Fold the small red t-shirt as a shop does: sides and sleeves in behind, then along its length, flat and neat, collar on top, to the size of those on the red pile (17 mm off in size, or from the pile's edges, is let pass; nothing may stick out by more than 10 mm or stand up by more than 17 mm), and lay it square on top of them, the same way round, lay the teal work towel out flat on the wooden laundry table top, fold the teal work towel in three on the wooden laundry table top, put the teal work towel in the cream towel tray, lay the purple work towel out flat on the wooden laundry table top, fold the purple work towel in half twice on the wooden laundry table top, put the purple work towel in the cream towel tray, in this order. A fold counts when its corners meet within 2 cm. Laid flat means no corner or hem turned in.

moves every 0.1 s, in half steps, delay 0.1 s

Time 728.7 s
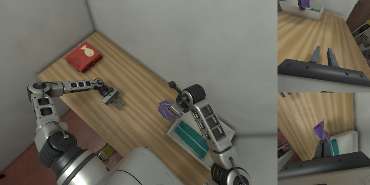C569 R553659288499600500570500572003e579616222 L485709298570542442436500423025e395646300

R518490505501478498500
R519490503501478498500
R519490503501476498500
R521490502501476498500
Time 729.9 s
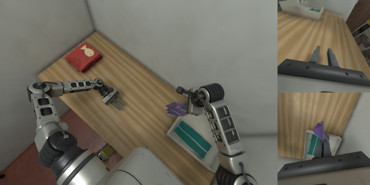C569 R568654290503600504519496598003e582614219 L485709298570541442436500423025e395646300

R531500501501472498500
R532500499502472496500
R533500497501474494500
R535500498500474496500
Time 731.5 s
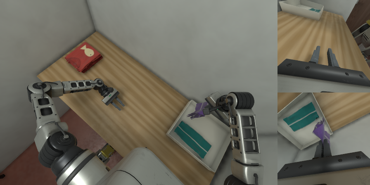C569 R597655288510599512443496582003e587615211 L485709298570542442436500423025e395646300

R528518499501478494500
R521518500501484494500
R515518501500490496500
R509518500
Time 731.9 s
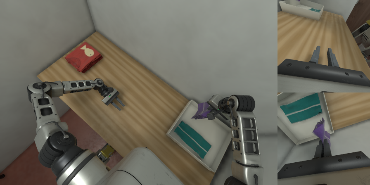C569 R603659288513598514430500571003e588616210 L485709298570542442436500423025e395646300

R505520503500498500500
R504520502
R502520501
R503520499
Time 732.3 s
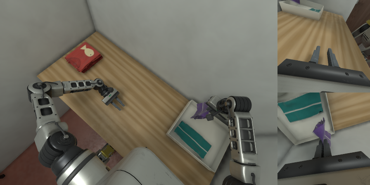C569 R604663288513598514428500570003e588618210 L485709298570542442436500423025e395646300

R502522501
R500520500
R500518500
R500510500
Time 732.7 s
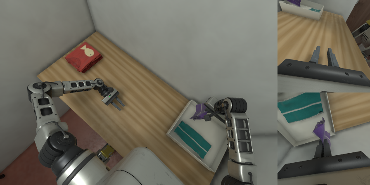C569 R605668288513598514429500570003e589621210 L485709298570542442436500423025e395646300

hold
hold
hold
hold
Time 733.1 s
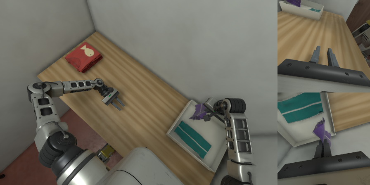C569 R605669288513598514429500570003e589621210 L485709298570541442436500423025e395646300

R500504500
R500510500
R501514498
R499516497
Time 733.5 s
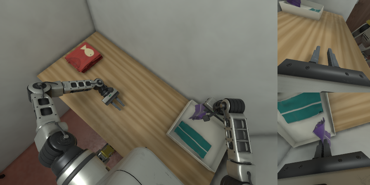C569 R605670288513598514429500570003e589622210 L485709298570541442436500423025e395646300

R499518497
R498518499
R501518498
R502518496
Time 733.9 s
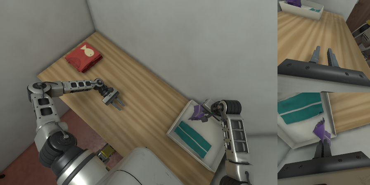C569 R605674288513598514429500570003e589624209 L485709298570541442436500423025e395646300

R506518492
R510518489
R512516486
R514516487
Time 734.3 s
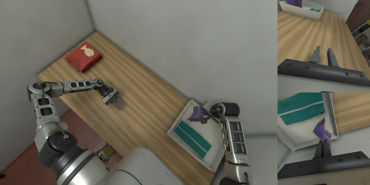C569 R606678286513598514429500570003e590625208 L485709298570541442436500423025e395646300

R515514488
R516514486
R516512486
R516510486
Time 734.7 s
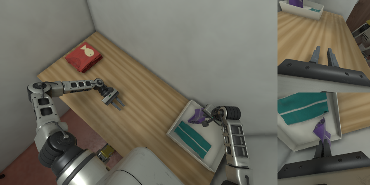C569 R610681283513598514429500570003e591627205 L485709298570541442436500423025e395646300

R516510486
R515510488
R515508490
R513506489
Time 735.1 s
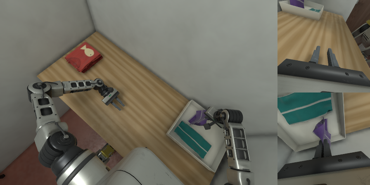C569 R613683281513598514429500570003e592628202 L485709298570542442436500423025e395646300

R513506489
R512506490
R508506493
R507504495
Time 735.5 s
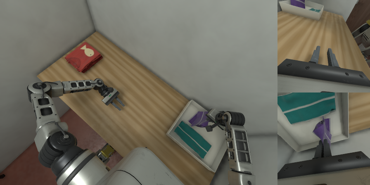C569 R616684278513598514429500570003e593629200 L485709298570542442436500423025e395646300

hold
hold
R500500500
hold
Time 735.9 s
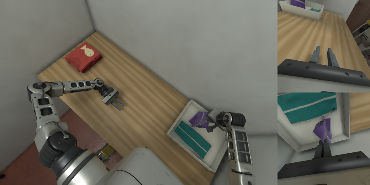C569 R616685278513598514429500570003e593629200 L485709298570541442436500423025e395646300

hold
hold
hold
hold
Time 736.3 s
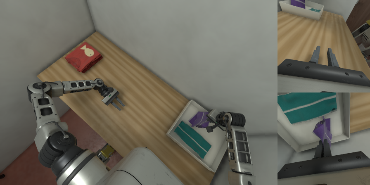C569 R616685278513598514429500570003e593629200 L485709298570541442436500423025e395646300

R496494503
R495488506
R492484507
R492482507
R491482509
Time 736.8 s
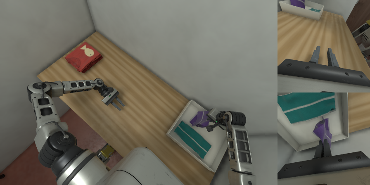C569 R615683279513598514429500570003e593628201 L485709298570541442436500423025e395646300

R491480509
R491478509
R491476509
R490476506
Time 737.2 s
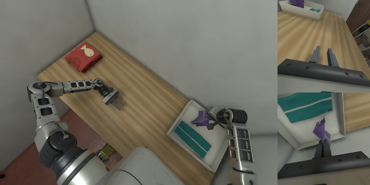C569 R613678280513598514429500570003e593626202 L485709298570541442436500423025e395646300

R490474506
R491472509
R491470509
R491470509
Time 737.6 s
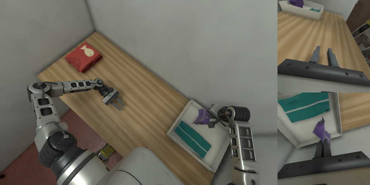C569 R611673282513598514429500570003e592623204 L485709298570542442436500423025e395646300

R489468508
R488466510500502500500
R487466511500504500500
R485462510500506500500
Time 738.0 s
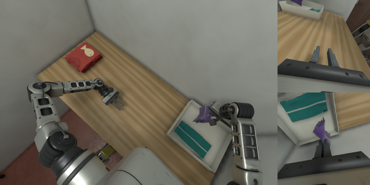C569 R609666284513598514429500570003e591620206 L485709298570542442436500423025e395646300

R482462509499510502500
R479462509499510502500
R477468508498512499500 L502500501
R477476510498516499500 L505496503
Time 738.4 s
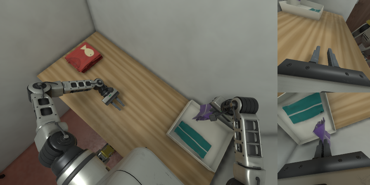C569 R605658286513598512434500575003e589616209 L485709298570541442436500423025e395646300

R475484509500518500500 L511494506498500499503
R474490511502522501500 L514492507
R471494512501526503500 L518490509496500498500
R468494513499530502500 L519488510497500496500
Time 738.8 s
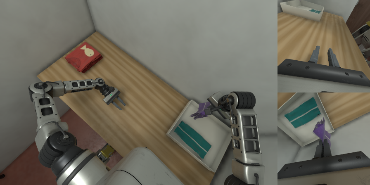C569 R600654288515598510445500583003e587614212 L487708299570541442436500423028e396647300

R467494512500530500500 L521488511497500496500
R465496511500528500500 L521488511497500496500
R465496511500528500500 L523486512497500496504
R464496513502530501500 L525484513497500496500
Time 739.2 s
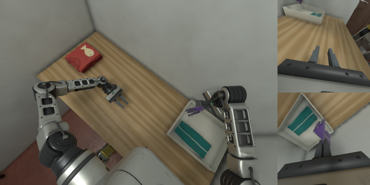C569 R593653291516598507464499593003e583613216 L491706302571538441436500423028e399649302

R462498512501530503500 L527484514497500496500
R460498511499528502500 L529484513496500495500e521504511
R463498510500528500500 L530484516496498495504
R463500510500526500500 L530484516496498495500
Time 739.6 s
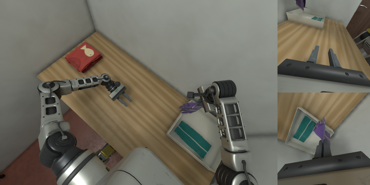C569 R586652293516599504483499599003e580612221 L496703304572535440436500423032e403651303

R465500511499526502500 L530482516497500494500
R465500511500528500500 L530482516
R465500511500526500500 L532482517497500496504
R465500511500524500500 L532480517496500495500
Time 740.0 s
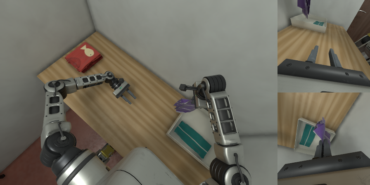C569 R577652296516599500506499600003e575612225 L504698308574530439436500423036e408653305

R466500509500526500500 L532482517494500495500
R466500509500524500500 L532482517497500494500
R466500509500524500500 L531482514497500494503
R468500510499522502500 L530482516496498495500
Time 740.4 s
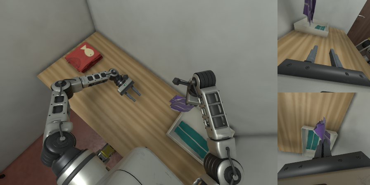C569 R569652298516599497525499597003e570611230 L511694312575525438436500423040e415655307

R469500508499522502500 L528484515497498496500
R469500508500520500500 L528484515497500496500
R471500507500520500500 L527484514496500495504
R473500508500520500500 L527486514496500495500
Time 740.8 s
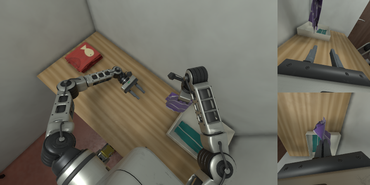C569 R563652299515599494539500592003e565611233 L516691315576521438437500423043e421656308

R474500507500518500500 L525486513497500496500
R474500507500516500500 L524486510497500496500
R475500505500516500500 L519488510
R477500506500514500500 L519490510497500496500
